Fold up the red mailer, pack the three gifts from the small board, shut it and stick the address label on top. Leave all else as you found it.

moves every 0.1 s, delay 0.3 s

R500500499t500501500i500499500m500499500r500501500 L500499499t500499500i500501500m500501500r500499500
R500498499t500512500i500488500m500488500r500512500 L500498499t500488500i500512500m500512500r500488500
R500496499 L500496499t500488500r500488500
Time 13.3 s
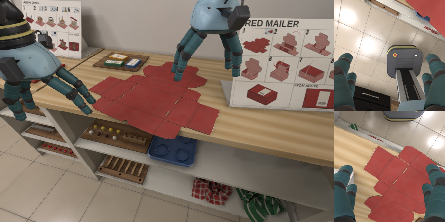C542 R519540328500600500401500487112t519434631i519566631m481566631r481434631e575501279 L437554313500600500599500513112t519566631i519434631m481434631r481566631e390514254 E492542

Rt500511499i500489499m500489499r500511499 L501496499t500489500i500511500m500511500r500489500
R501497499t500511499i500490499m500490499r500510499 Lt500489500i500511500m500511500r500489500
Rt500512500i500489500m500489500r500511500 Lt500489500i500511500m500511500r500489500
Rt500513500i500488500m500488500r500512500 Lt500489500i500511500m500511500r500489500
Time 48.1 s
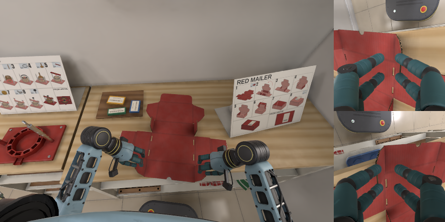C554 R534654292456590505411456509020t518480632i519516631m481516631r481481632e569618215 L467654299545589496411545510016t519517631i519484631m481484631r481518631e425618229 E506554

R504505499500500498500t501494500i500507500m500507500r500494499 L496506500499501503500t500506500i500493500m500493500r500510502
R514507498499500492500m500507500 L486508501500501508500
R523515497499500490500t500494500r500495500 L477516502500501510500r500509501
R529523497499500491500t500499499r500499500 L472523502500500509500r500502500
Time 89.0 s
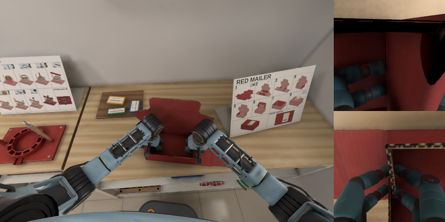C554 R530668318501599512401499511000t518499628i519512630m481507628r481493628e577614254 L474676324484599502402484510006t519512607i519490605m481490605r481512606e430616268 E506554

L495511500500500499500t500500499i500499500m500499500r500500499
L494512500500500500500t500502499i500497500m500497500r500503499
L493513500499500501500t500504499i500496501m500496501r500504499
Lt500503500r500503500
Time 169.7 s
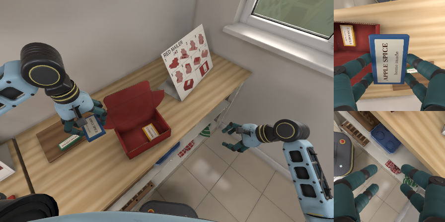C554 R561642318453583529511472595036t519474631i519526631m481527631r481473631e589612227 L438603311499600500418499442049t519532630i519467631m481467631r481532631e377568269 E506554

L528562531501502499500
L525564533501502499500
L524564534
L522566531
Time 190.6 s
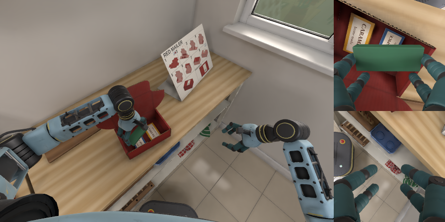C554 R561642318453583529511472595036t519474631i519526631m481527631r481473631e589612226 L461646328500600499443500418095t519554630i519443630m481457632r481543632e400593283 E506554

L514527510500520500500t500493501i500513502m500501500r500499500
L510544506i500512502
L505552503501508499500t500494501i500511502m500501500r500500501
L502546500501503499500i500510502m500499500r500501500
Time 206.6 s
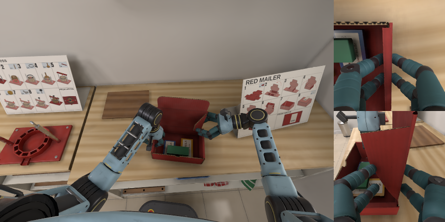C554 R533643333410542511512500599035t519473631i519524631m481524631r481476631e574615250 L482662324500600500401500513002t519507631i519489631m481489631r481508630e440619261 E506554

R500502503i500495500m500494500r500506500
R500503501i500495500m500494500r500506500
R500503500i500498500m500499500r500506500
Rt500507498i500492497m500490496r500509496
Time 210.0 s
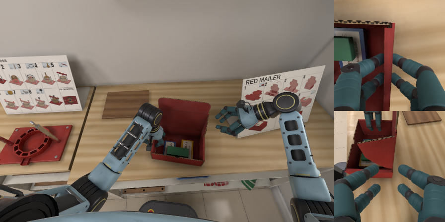C554 R552627329432572512514496599030t519476630i519522630m481523630r481476631e588610249 L482661324500600500401500513002t518508630i519489631m481488631r481507630e440619261 E506554

R474445506502502474500e514442552
R457456509502503475500e496444559
R440468511503503476500e479447562
R429477512504503478500e464448563
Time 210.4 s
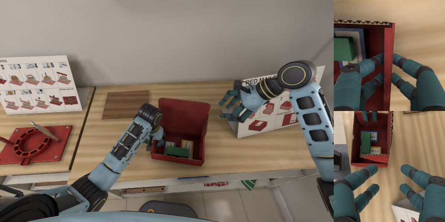C554 R551608330456589513513492599035t519474631i519526631m481526631r481474631e600595260 L482662324500600500401500513002t518508630i519489631m481488631r481507630e440619261 E506554

R423483512504503479500e453446560
R424489512504503480500e444444554
R438504509504502484500e452453539
R456520507503502489500e465473523
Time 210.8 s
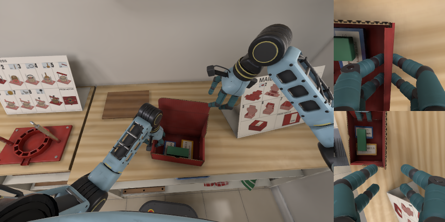C554 R537596334481597516513486598035t519474631i519526631m481526631r481474631e597578279 L482662323500600500401500513002t518508630i519489631m481488631r481507630e440619261 E506554

R476534503502501494500e482493509
R489540501
R496532499 L500500499500500500500
hold
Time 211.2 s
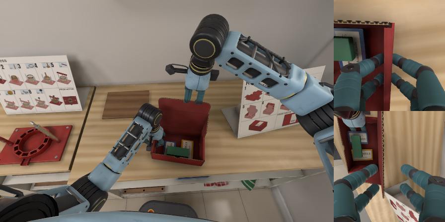C554 R517596337501598520513480597035t519474631i519526631m481526631r481474631e582564293 L483662323500600500401500513002t518507630i519489631m481488631r481507630e441619260 E506554

R499508499
hold
hold
hold
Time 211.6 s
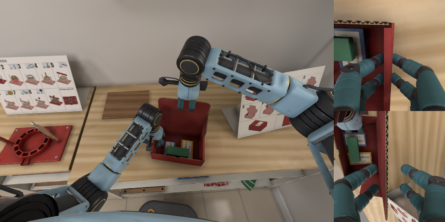C554 R515606338503598520513480597035t519474631i519526631m481526631r481474631e580566293 L482662323500600500401500513002t518507630i519489631m481488631r481507630e440619260 E506554

R500500498t500505500i500495500m500494500r500505500
R500501498
Rt500505500i500495500m500494500r500505500
R500501498500501500500t500505500i500495500m500494500r500505500
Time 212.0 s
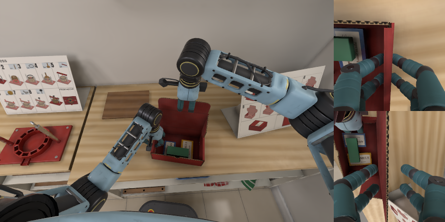C554 R514607338503598520513479597035t519474631i519526631m481526631r481475631e580566293 L482662323500600500401500513002t518507630i519489631m481488631r481507630e440619260 E506554

R500501498t500505500i500495500m500494500r500505500
R500502498t500505500i500495500m500494500r500505500
R500502498500501500500t500505500i500495500m500494500r500505500
Rt500505500i500495500m500494500r500505500
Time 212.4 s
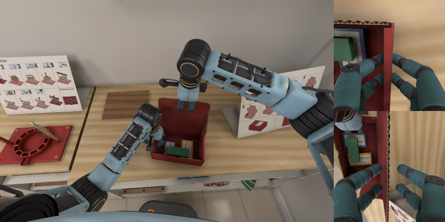C554 R514608338503598520513479597022t519481631i519519631m481518631r481481631e580566293 L482662323500600500401500513002t518507630i519489631m481488631r481507630e440619260 E506554

R500501498t500505500i500495500m500494500r500505500
R501501498500501500500t500505500i500495500m500494500r500505500
R501502498t500505500i500495500m500494500r500505500
Rt500505500i500495500r500505500
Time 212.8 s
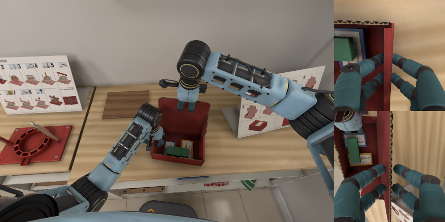C554 R515608337503598520514480597010t519488631i519513631m481511631r481487631e580567293 L482662323500600500401500513002t518507630i519489631m481488631r481507630e440619260 E506554

Rt499500500i500495500m500499499r500505500
Rt500505498i500493497m500490496r500507497 Li500539470m500540470r500469478
Rt500515492i500478488m500475486r500521488
Rt500524485i500467475m500463473r500533476
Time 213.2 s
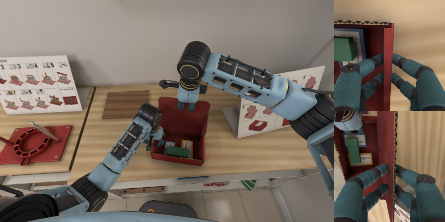C554 R515609337503598520515480597001t519492632i519509632m481508632r481492632e581567293 L482662323500600500401500513002t518507630i519489631m481488631r481507630e440619260 E506554

Rt500526482i500464471m500461468r500536471
Rt500525483r500535472
R500500499501501500500t500524484r500535473
hold
L500498499500500500500t500485493i500522488m500523488r500483491
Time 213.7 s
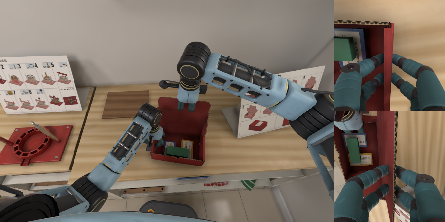C554 R515609337503598520515480597000t519494630i519507631m481506631r481494630e581567293 L482662323500600500401500513002t518507630i519489631m481488631r481507630e440619260 E506554

L500496499500502500500t500499500i500499500m500499500r500499500
L500494500t500502500i500498500m500498500r500502500
L501495500500502500500t500504500i500496500m500496500r500504500
L501483500t500511499i500491499m500491499r500511499
L500463499t500518499i500485499m500485499r500518499
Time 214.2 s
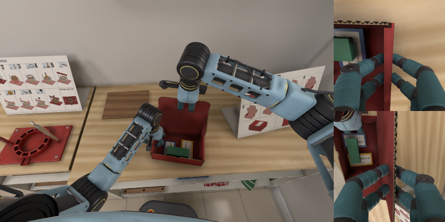C554 R515609337503598520515479597000t519494630i519506630m481506631r481494630e581567293 L482662323500600500401500514004t518508631i519488631m481487631r481508631e440619260 E506554

L498451500499497499500t500513500i500490500m500491500r500514500
L494453503498490496500i500495500r500508500e488494522
L490465505497484494500e478493523
L486477507496479492500e478495517
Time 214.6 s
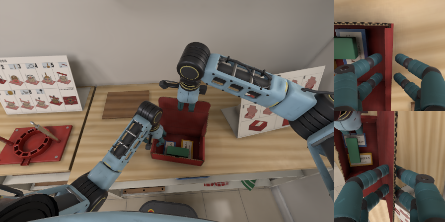C554 R515609337503598521515479597000t519494630i519506630m481506631r481494630e581567293 L483657324500600500401500515025t518520630i519479631m481478631r481518631e440618262 E506554

L484485507495477491500
L484490507494476490500
L484492507495475490500
L485493507495475490500
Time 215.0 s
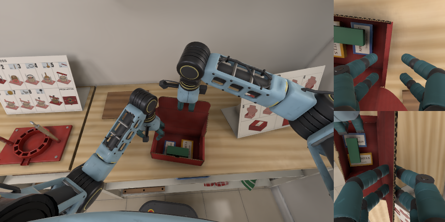C554 R515609337504598521515479597000t519494630i519506630m481506631r481494630e581567293 L480645325505600499400505502036t518526631i519474631m481474631r481526631e436616267 E506554

L484493507495475490500e498501496
L484493507495475490500e490499499
Rt500524485i500464471m500461468 L484493507495475490500e481498501
L484493507496476491500e476497501
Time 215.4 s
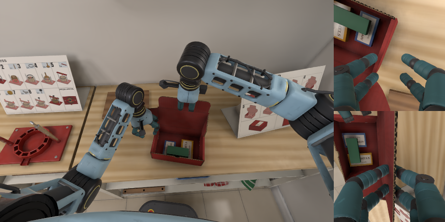C554 R515609337503598521515479597000t519494630i519506630m481506631r481494630e581567293 L476642327517598496404515476036t518526631i519474631m481474631r481526631e435617266 E506554

L484492507495476490500e474496500
L484492507496476490500e473495499
L485492507495475490500e472495498
L484493507495475490500e471494497
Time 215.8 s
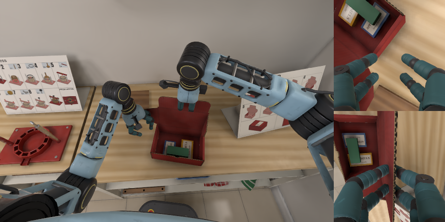C554 R515609337504598521515479597000t519494630i519506630m481506631r481494630e581567293 L471640330528596496416523451037t518526631i519474631m481474631r481526631e431617266 E506554

L485493507495475490500e470494496
L484493507495476490500e473494494
L485492506495476490500e481497492
L485492506495476490500
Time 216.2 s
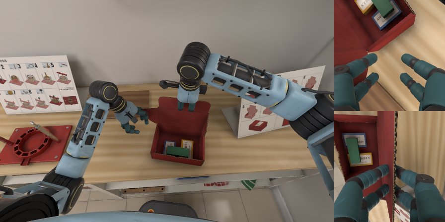C554 R515609337504598521515479597000t519494630i519506630m481506631r481494630e581567293 L467637332538592500434528430037t518526631i519474631m481474631r481526631e423615265 E506554

L486492508496475490500
L487493511496475490500
L493494523499480489500
L503496540502487489500
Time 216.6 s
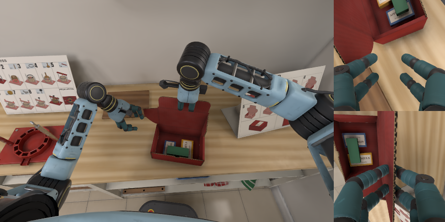C554 R515609337504598521515479597000t519494630i519506630m481506631r481494630e581567293 L462635335547588507458529414037t518526631i519474631m481474631r481526631e416614263 E506554

Rt500523486 L515497551505494490500
L524498550505499491500
L528500535502501492500
L527501514497502493500
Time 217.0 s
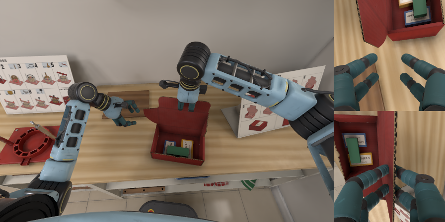C554 R515609337504598521515479597000t519494630i519506630m481506631r481494630e581567293 L460633341554582516482530406037t518526631i519474631m481474631r481526631e418615262 E506554

L521503494490503492500
L513504480485504490500
L507506473481504488500
L507507471479503486500
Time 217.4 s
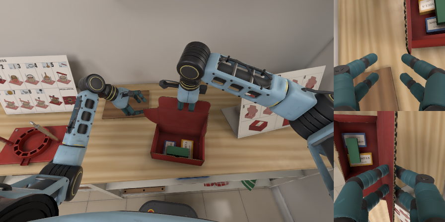C554 R515609337504598521515479597000t519494630i519506630m481506631r481494630e581567292 L467633354562577517486533407036t518526631i519474631m481474631r481526631e423613271 E506554

L509507471479503484500
L512508471480502482500
L517507473483502479500t501500501e507505492
L523506477487501477500t501501501e508505490
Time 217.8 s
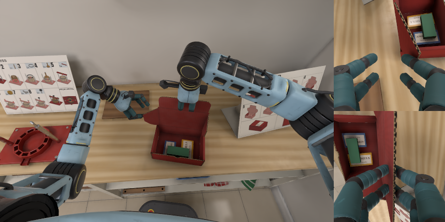C554 R515609337504598521515479597000t519494630i519506630m481506631r481494630e581567292 L471635347571571502485518403036t518526631i519474631m481474631r481526631e425613272 E506554

L529505485492501480500t501502501
L534502495496500486500
L537501500t500503500
L539500501
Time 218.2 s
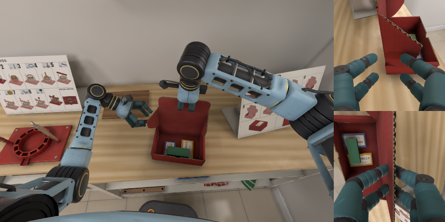C554 R515609337503598521515479597000t519494630i519506630m481506631r481494630e581567292 L475637339584554488485502401034t519524631i519474631m481474631r481526631e427615269 E506554

L534500499
hold
L511499498t500499500
hold
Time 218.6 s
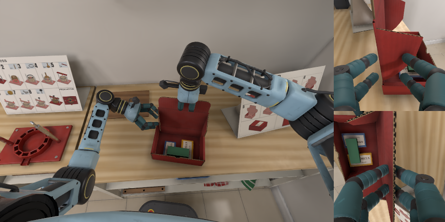C554 R515609337503598521515479597000t519494630i519506630m481506631r481494630e581567293 L486637338589542486484500401037t519527631i519474631m481474631r481526631e432615269 E506554

L502499499500500500500
hold
Lt500499500
hold
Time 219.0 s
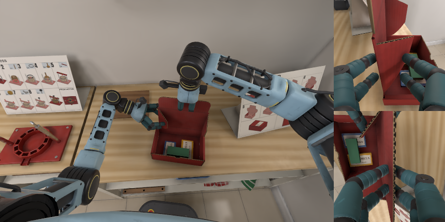C554 R515609337503598521515479597000t519494630i519506630m481506631r481494630e581567293 L491637338589542486484500401037t519527631i519474631m481474631r481526631e434616269 E506554

L501500501t500500501i500504500m500505500r500496500
L501500503t500501500
L501500505i500504500m500505500r500496500
L501500506t500500499i500504500m500505500r500496500
L501500506i500504500m500505500r500496500
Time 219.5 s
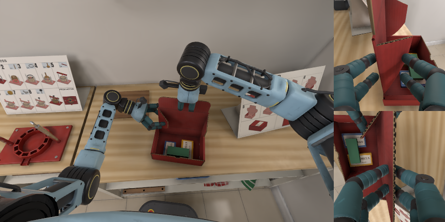C554 R515609337503598521515479597000t519494630i519506630m481506631r481494630e581567293 L491637338589542486484500401036t519527631i519474631m481475631r481526631e435615269 E506554

Rt500523487i500464470m500460466 L501501504t500499500i500504500m500505500r500496500
L501502502t500499500i500504500m500505500r500496500
L500503500t500499500i500504500m500505500r500496500
L500503499t500499500i500504500m500505500r500496500
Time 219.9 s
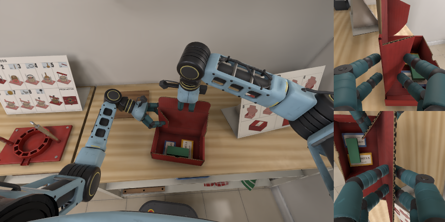C554 R515609337503598521515479597000t519494630i519506630m481506631r481494630e581567293 L492638340589542485484500401034t519529631i519479631m481481631r481521631e435615271 E506554

Li500504500m500505500r500501500
Li500504500m500500501
Li500504500m500499500
Li500504501
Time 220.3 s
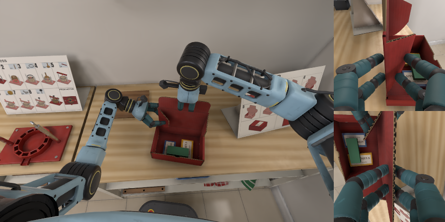C554 R515609337503598521516479597000t519494630i519506630m481506631r481494630e581567293 L492638340589542486484500401030t519530631i519484631m481487631r481517631e435614272 E506554

Li500501500m500504499r500499500
Lt500488497i500515493m500519492r500484494
Lt500477493i500529482m500532482r500470485
Lt500472488i500536473m500538472r500463476
Lt500482492i500530478m500531476r500467478
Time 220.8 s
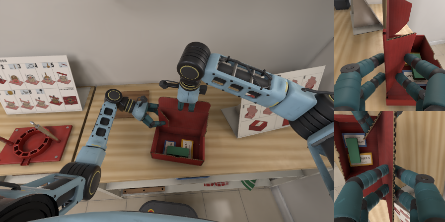C554 R515609337503598521516479597000t519494630i519506630m481506631r481494630e581567293 L492639340589542486484500401026t519530631i519487632m481487631r481518631e435614272 E506554

Lt500488495i500527479r500467478
R502499500t500512494i500480488m500477486r500519489 Lt500489495
R502497500t500499500i500499500m500501500r500501500
R502496500t500498500i500502500m500502500r500498500
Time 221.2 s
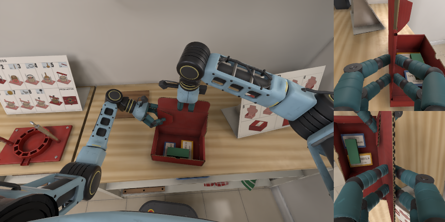C554 R514609337503598520515479597000t519493630i519506630m481506631r481494630e581567292 L492639340589542486485500401001t519514627i519497627m481497628r481512629e435614272 E506554

Rt500496500i500504500m500504500r500496500
R501485500t500490500i500510500m500511499r500490500
R500464502501500500500t500479499i500520500m500521499r500478499
R497453512506500499500t500482500m500517500r500482500 Li500526480
R493457530513500498500t500491500i500511500m500510500r500490500
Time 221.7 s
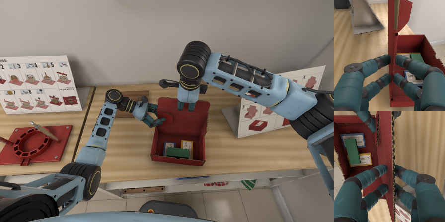C554 R515608337503598521515479597003t519489631i519508631m481509632r481491631e581567293 L492639340589543486485499401001t519514627i519497627m481498628r481512629e435614271 E506554

R491480541518500497500t500499500
R492506544518500497500t500502500e487496505 Lt500490496i500523483m500526480r500470480
R495520535515500498500 Lt500495499i500516490m500519487r500477487
R498519522 Lt500493497i500519487m500523484r500473484
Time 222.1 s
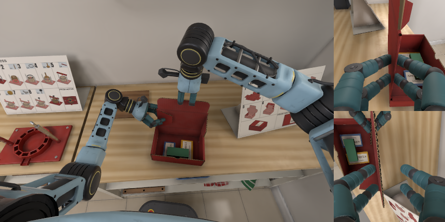C554 R514597340504597525515475596040t519470631i519526631m481527631r481472631e579562294 L492639340589543486484500401001t519515627i519497627m481497628r481512629e435614272 E506554

Lt500489496i500523484m500526481r500470481
Lt500486494i500525481m500529477r500467477
Lt500489496i500523484m500526481r500470481
Lt500495498i500515490m500519487r500477487
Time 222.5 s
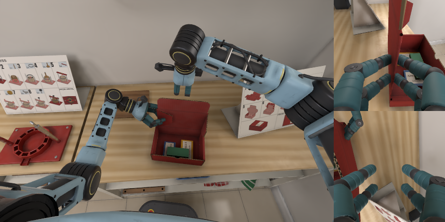C554 R512599353507591540515460590039t519472631i519527631m481528631r481472631e576561295 L492639340589542486484500401002t518515627i519497627m481497628r481512629e435614271 E506554

hold
hold
Lt500491497i500519488m500523484r500473484
Lt500488496i500522485m500526481r500470481
Lt500486494i500525481m500529477r500467477
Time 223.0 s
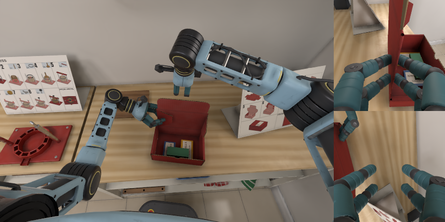C554 R512600354506591542514458589039t519472631i519527631m481528631r481472631e576562295 L492638340589542486484500401002t518516627i519498627m481497628r481512629e435614271 E506554

Lt500489495i500522484m500526480r500469480
Lt500494498i500515491m500519487r500476487
hold
Lt500493497i500517489m500521485r500475485
Lt500490496i500520486m500525482r500471482
R501499497 Lt500486494i500525481m500529477r500467477
R499500489500499500500 Lt500488495i500522484m500526480r500469480
R497500480 Lt500493498i500516490m500521486r500475486
R494500472500498500500 Lt500490496i500520486m500524482r500471482
R493500468 Lt500487495i500523483m500527479r500468479
R493502467 Lt500486494i500524482m500529477r500467477
R494505467 Lt500488495i500521485m500526480r500470480
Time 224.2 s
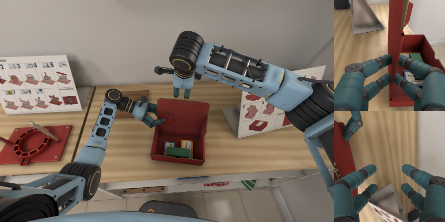C554 R512600351506591542514458590039t519472631i519527631m481528631r481472631e576562295 L492638340589542486484500401002t518516627i519498627m481497628r481512629e435614271 E506554

R495508468 Lt501487494i500521484m500527479r500469479
R496510468 Lt501484493i500521484m500529477r500468478
R496514470t499498501r500498501e505507497 Li500520485
R497518472499500500500r500497501 Li500519486
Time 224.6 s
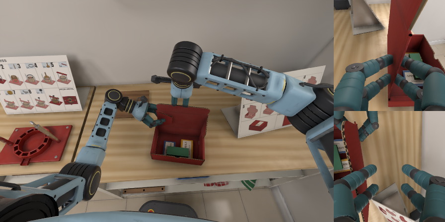C554 R510601341506590542513457590038t519473631i519527631m481528631r481473631e578563294 L492639340589542486484500401001t518517628i519500626m481497628r481512629e435615271 E506554

R497521477495499500500
R498523481490499501500t500497500r500497500
R499522487484500502500r500497500
R499522491479500503500t500496500r500496500
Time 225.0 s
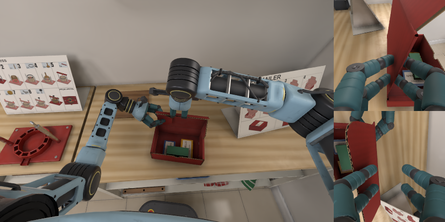C554 R508606333505591542513458590038t518473631i519527631m481528631r481473631e579566294 L492639340589542486484501401001t518518628i519501626m481497628r481511629e435615271 E506554

R500521496476500503500t500494501r500494501
R500521499475500503500 Lt500482492i500517487r500469479
R500520501475500503500t500493501r500493501
R501520503475500504500
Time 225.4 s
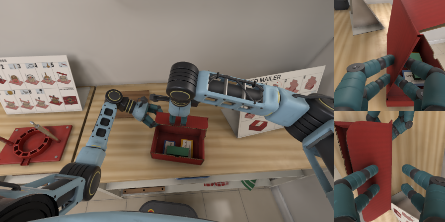C554 R508612329504596527513473595036t518475630i519527631m481528631r481475630e579569293 L492639340589543486484501401001t518518628i519501626m481496628r481511629e435615271 E506554

R501520505475500504500
R502519508475500504500t501497501
R502519509475500503500t500503499i500494499m500493498r500505499
R501518509477500503500t500510498i500486497m500485496r500515497
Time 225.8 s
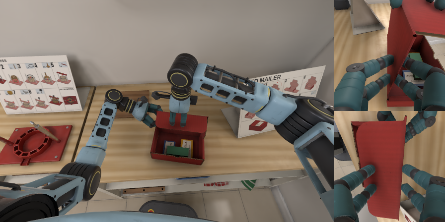C554 R508618329500600500514500599042t518470631i519528631m481528631r481469631e575572293 L492639340589543486484501401001t518518627i519500626m481497628r481511629e435615271 E506554

R501513506483500503500t500517496i500477493m500477493r500524493
Rt500510498i500487497m500487497r500515497
Rt500500501i500500501m500500501r500503500
Rt500497501
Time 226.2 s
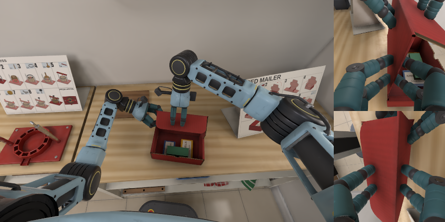C554 R508623331497596474513526596034t519473630i519523630m481522630r481473630e568574294 L492639340589543486484500401001t518517627i519500626m481497628r481511629e435615271 E506554

Ri500502501 Li499517488m499530475
Rm500501501r500499500
Rt500498500i500502500m500501500r500498500 L500500499500500500500
hold
